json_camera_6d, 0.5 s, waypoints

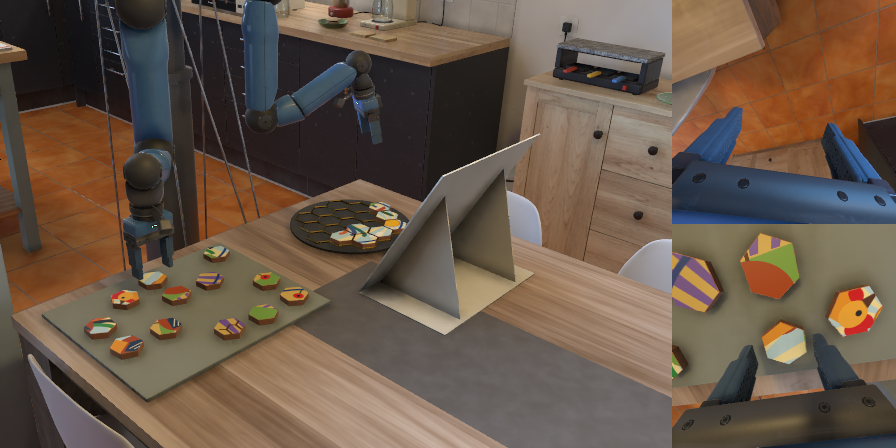R -398 92 1572, -2 90 44, -67 31 -67, 66. L 107 -274 2201, 19 86 48, -29 -42 86, 94. Base. Camera 1568, 3 -90 -43
{"right": {"position": [-0.398, 0.092, 1.572], "rotation": [0.738, 0.309, -0.599, -0.674, 0.310, -0.670], "gripper": 0.066}, "left": {"position": [0.107, -0.274, 2.201], "rotation": [-0.937, 0.303, -0.172, -0.294, -0.420, 0.859], "gripper": 0.094}, "base": [0.000, 0.000, 0.000]}

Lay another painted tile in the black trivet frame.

{"right": {"position": [-0.401, 0.111, 1.583], "rotation": [0.739, 0.309, -0.599, -0.674, 0.309, -0.671], "gripper": 0.066}, "left": {"position": [0.107, -0.274, 2.200], "rotation": [-0.937, 0.304, -0.172, -0.294, -0.420, 0.859], "gripper": 0.094}, "base": [0.000, 0.000, 0.000]}
